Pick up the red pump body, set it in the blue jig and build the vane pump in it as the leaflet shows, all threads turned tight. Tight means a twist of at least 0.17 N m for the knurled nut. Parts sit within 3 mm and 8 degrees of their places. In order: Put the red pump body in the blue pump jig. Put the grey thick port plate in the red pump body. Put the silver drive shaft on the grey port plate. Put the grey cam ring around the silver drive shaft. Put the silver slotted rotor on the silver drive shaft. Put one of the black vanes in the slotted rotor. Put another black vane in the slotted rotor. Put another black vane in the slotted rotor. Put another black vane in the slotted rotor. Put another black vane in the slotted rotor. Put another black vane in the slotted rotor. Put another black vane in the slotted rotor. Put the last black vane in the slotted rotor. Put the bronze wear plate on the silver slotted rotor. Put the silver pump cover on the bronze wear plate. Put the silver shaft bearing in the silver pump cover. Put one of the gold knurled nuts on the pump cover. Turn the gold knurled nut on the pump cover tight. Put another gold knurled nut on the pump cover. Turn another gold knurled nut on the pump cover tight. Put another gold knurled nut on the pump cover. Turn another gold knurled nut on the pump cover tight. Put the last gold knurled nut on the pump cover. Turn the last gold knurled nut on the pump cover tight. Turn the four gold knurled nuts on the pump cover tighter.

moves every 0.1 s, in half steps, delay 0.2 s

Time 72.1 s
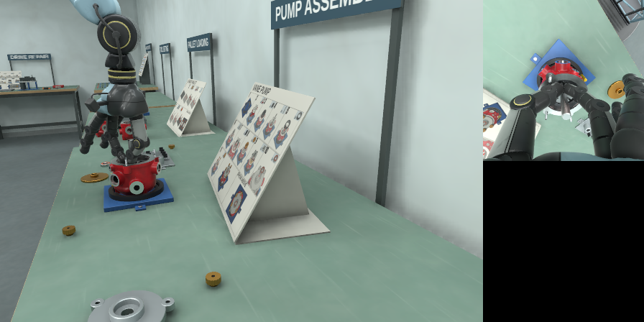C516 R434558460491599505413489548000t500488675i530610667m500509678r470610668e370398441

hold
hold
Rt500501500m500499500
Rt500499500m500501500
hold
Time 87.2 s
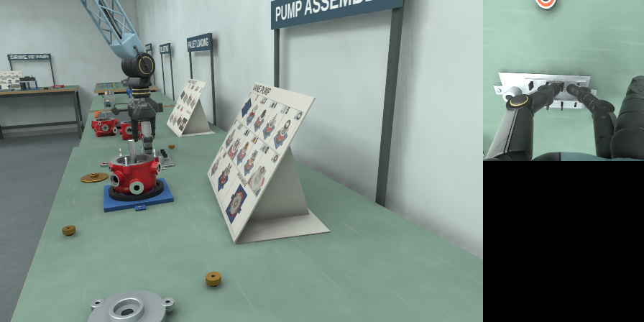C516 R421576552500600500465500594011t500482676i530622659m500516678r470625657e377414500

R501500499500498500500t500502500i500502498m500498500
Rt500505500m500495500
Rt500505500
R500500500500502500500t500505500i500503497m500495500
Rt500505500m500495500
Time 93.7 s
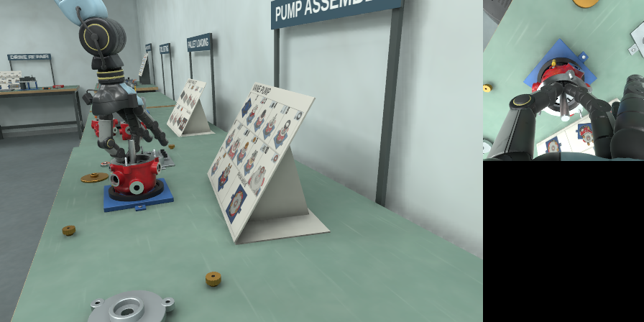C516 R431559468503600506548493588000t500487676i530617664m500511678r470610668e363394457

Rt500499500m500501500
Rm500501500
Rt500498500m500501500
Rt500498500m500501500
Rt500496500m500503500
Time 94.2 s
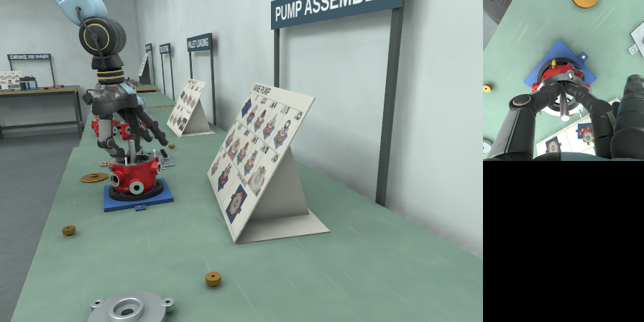C516 R431559468503600506548493588003t500486676i530617664m500512678r470610668e363394457

Rt500495500
hold
Rt500495500
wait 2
Rt500496501
Rt500496502
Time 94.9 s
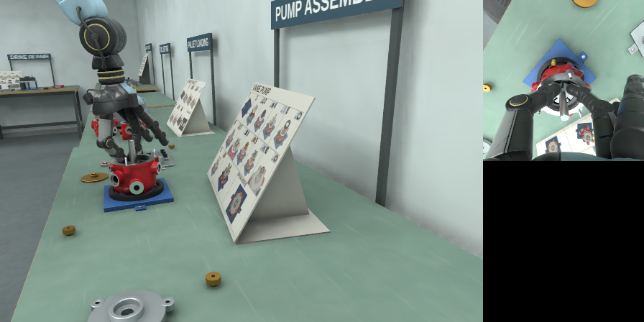C516 R431559468504600506548493588009t500483674i530617664m500515678r470610668e363394457

hold
R497496500
R497476500t500496502
R499452501
R498436510r500501499
R500438524501506501500t500501500i500504497r500507495
R499462559500524503500i500506495r500511492
R502484592500546506500i500506495r500511492
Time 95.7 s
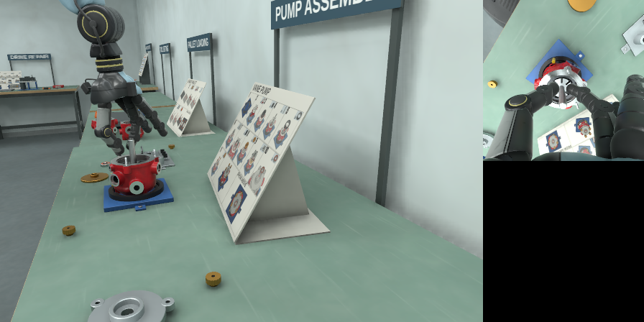C516 R431551469504600506548493588013t500480676i530617664m500515678r470610668e357391457

R501500606500560506500i500505495r500507494
R500506599501568504500t500501500r500504496e506510564
R499508589501570504500i500503497r500503497
R502510592501572504500r500505496
R502514595501574504500i500505496
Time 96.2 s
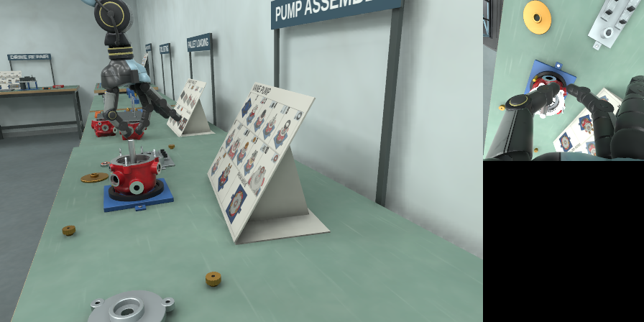C516 R431546489503600504578495563011t500481676i530621661m500515678r470621661e354391467

R500516594503574503500i500505496
R499516592501576501500r500501499
R500518594500576503500
R500522596500576503500
R500526596500578503500
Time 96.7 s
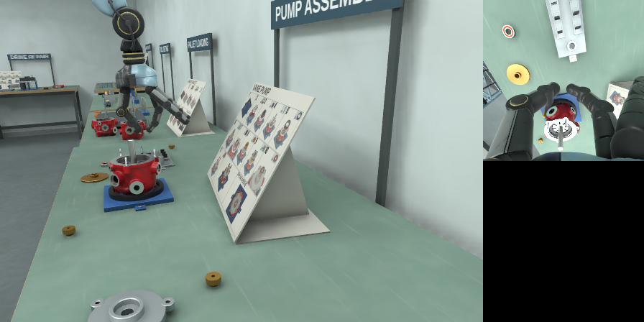C516 R432549512502600503600498502011t500481676i530624658m500515678r470625657e356395484

R500528596500580503500
R500532599501582501500
R501540601501582501500
R500552605500584500500
R500558594499572501500
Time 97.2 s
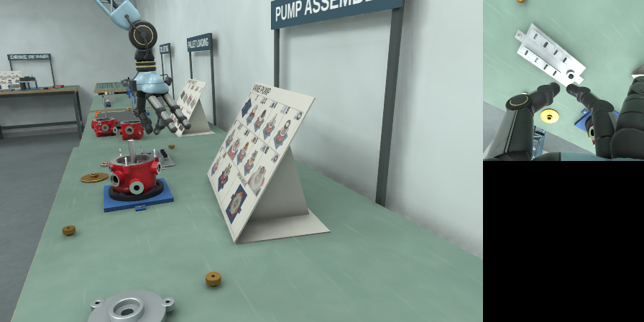C516 R432556536500600501578500437011t500481676i530623658m500515678r470625657e356404506

R499558568500548500500
R501548537501524499500
R501532516
R500516506
hold
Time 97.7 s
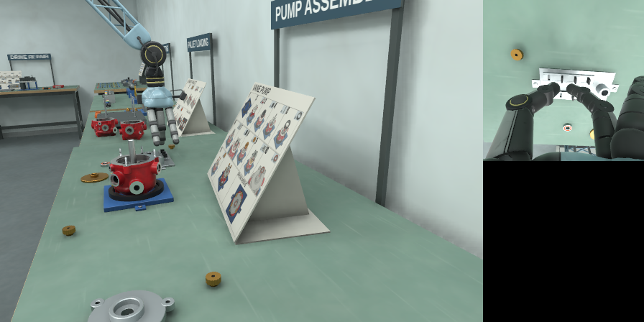C516 R432570556500600499536499407011t500481676i530623658m500515678r470625657e356418526

R500500497
hold
hold
hold
hold
hold
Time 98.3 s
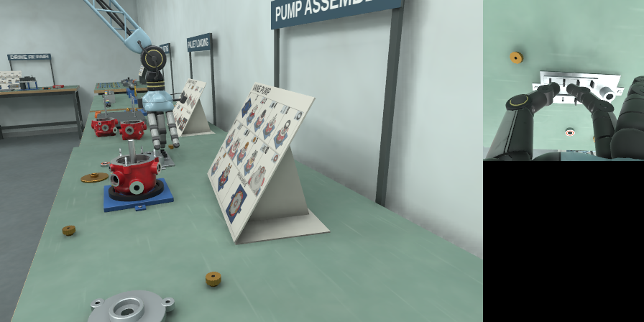C516 R432572557500600500535500406011t500481676i530623658m500515678r470625657e357419527

R500510497500502500500
R500522497
R500526497
R501522499
hold
R500504500
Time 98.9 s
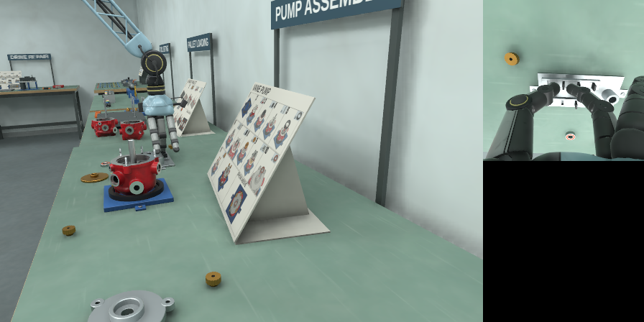C516 R432576556500600500534500406011t500481676i530623658m500515678r470625657e359421528

hold
hold
Rt500504500m500496500
R500500500500498500500t500506500m500495500
Rm500494500
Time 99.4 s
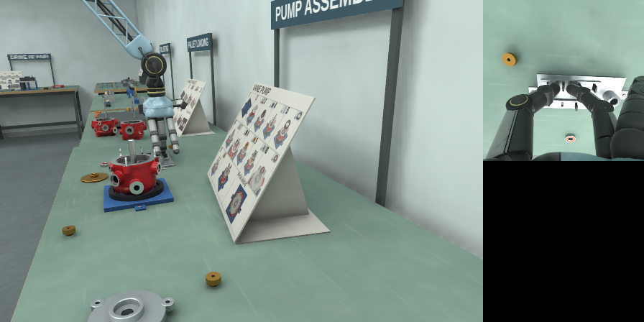C516 R432577556500600500534500406011t500481676i530623658m500515678r470625657e359422529

R500500500500502500500t500506500m500494500
Rt500501499i500501499m500498499
Rt500502499i500499500m500498499r500497502
Ri500499501m500498498r500496503
R500498500r500495504
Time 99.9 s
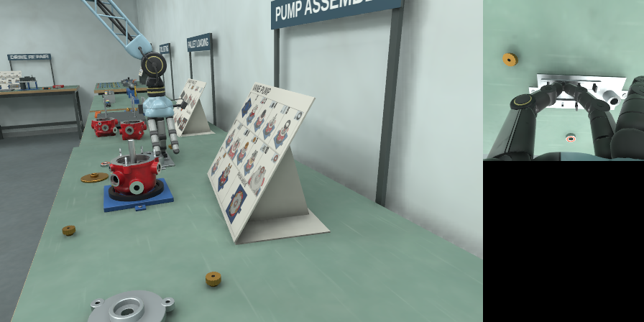C516 R432577556500600500534500406001t500486676i530623659m500511679r470625657e359422529

R501494499i500501499
R501490499
R500486500
R499486501i500499501r500499501
R498490504i500498502
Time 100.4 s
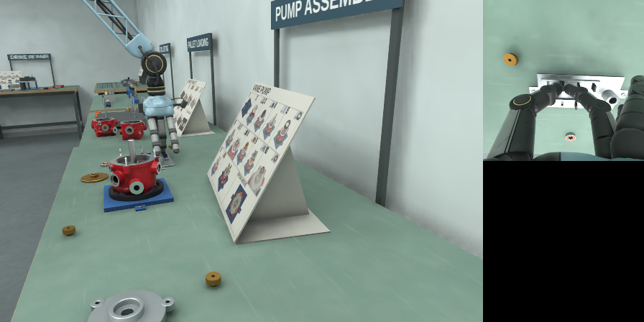C516 R433575556500600500534500406001t500486676i530621660m500511678r470619661e359421528

R498498507
R497506505i500500499r500499501
R497512503
R500510500
R500502500
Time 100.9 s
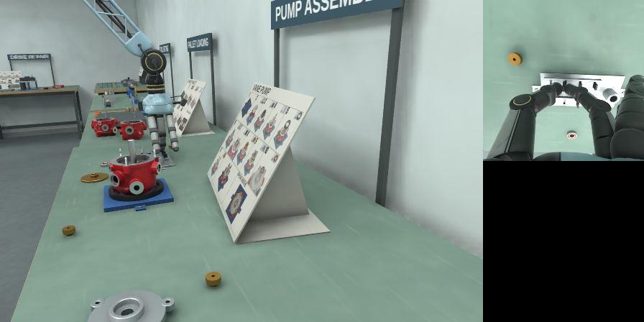C516 R432574557500600500534500406001t500486676i530618663m500511678r470618662e358421528

R500490500
R499480499
R501482499
hold
R500500500
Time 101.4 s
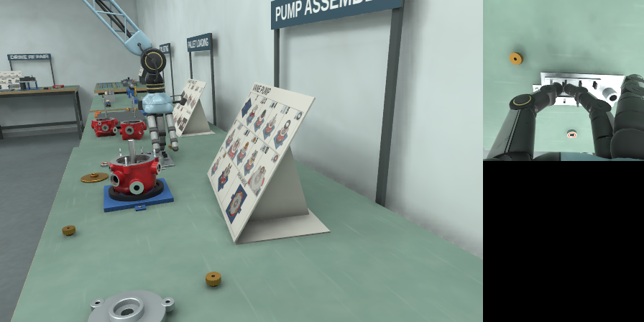C516 R432573557500600500534500406001t500486676i530615665m500511678r470618663e357420528

hold
hold
R500478494500496500500t500503499i500504496m500496499r500498501
R501456483500492500500i500503497r500497502
R503432452500476500500i500503498r500495503
R503426419500458500500i500503498r500496503
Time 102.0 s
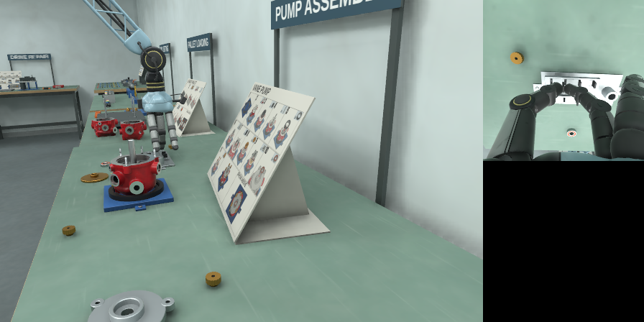C516 R432572557500600500535500406001t500486676i530615665m500511678r470617663e357419527

R506426393499440499500m500496498r500496503
R504434376499432499500
R505444367499426499500
R505452364499426499500
R505458364497426497500
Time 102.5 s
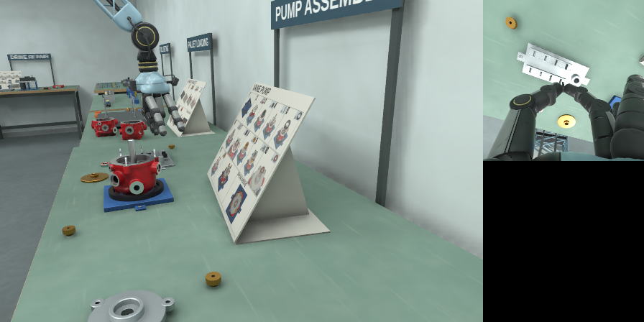C516 R433554537502600500568499427000t500487676i530617664m500510678r470612667e354404507

R505464367496428498500
R505472367496430498500
R506476369496432498500
R506480369496436498500
R504484370496440498500
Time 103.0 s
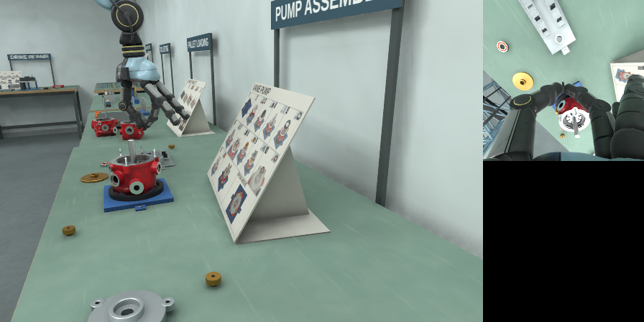C516 R433544503503600501599497483001t500487676i530617664m500511678r470611667e352393481

R504500387497454500500
R504512411497474500500
R503530449497490500500
R501544480e531514510
R500544497e530516516
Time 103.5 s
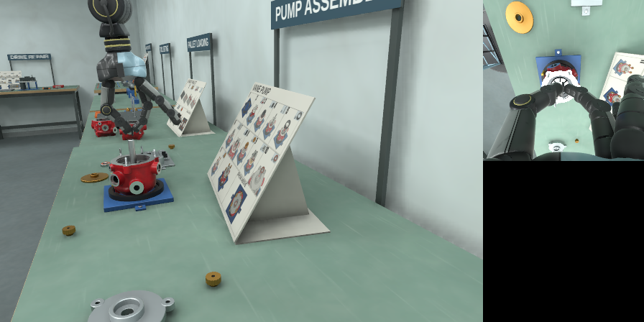C516 R434542473504600502596496527001t500487676i530617664m500511678r470611667e351389466

R501530501e521510511
R500512500e510504505
Re503500503
hold
hold
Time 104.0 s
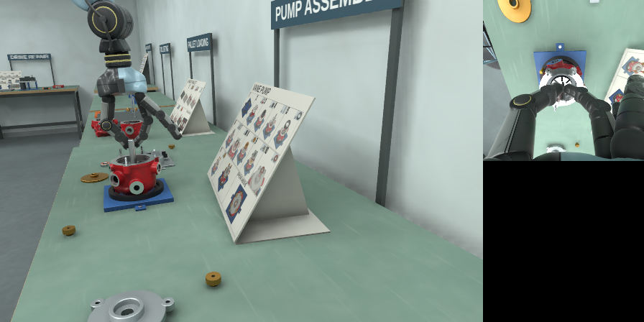C516 R434550471504600501596496529001t500487676i530617664m500511678r470611667e357392468

hold
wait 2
R499510499501500499500
R499520499
R500530497
R500532500
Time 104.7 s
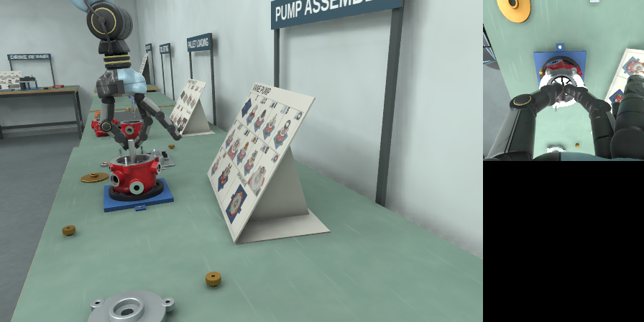C516 R434552471505600501596495528001t500487676i530617664m500511678r470611667e358392468

R500530500
R500522500
R500512500
R500504500
hold
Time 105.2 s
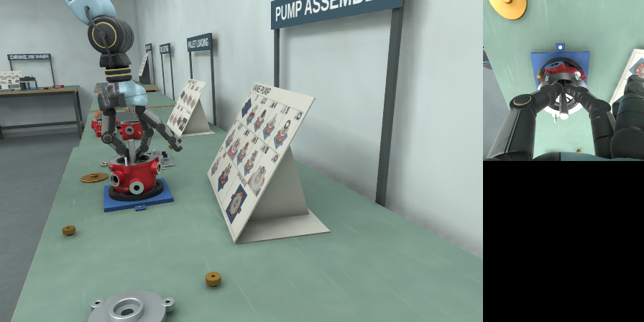C516 R434558471505600502596495528001t500487676i530617664m500511678r470611667e363395469

hold
Rt500502499m500498499
Rt500501500m500499500
Rt500499500m500501500
hold
Rt500498500m500501500
Rt500498500m500501500
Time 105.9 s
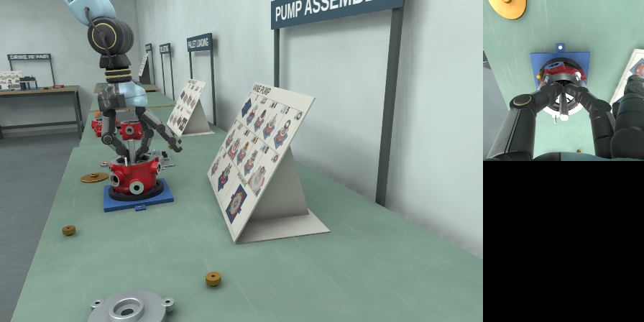C516 R434559471505600502596495528002t500486676i530617664m500511678r470611667e363395469

Rt500496500m500504500
Ri500502498r500504497
hold
Rt500497500m500501500
Rt500497500
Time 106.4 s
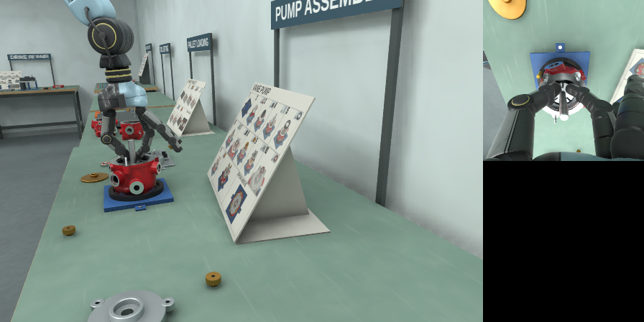C516 R434559471505600502596495528008t500484676i530617664m500515678r470612667e363395469

hold
Rt500497501
Rt500496501
hold
R497496500
R497476500
R499452501
R498436510i500501499r500502499
R497438524500504500500t500501500i500503497r500505496
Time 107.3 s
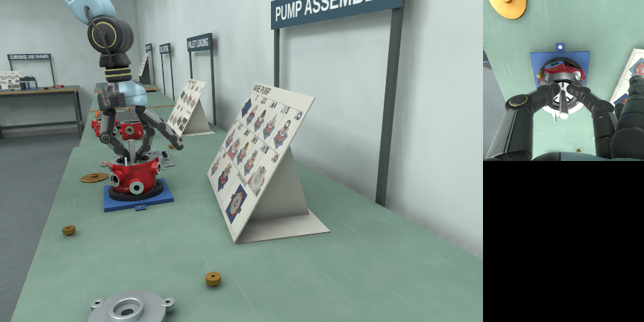C516 R434557470505600502596495528011t500481676i530619662m500516678r470615665e362394468

R491462559501522501500t500502500i500504496r500507495
R485486594501540501500i500504497r500506495
R482504615503556503500i500503498r500505496
R482512615503562503500i500502499r500502498
R482518612504568504500r500503497
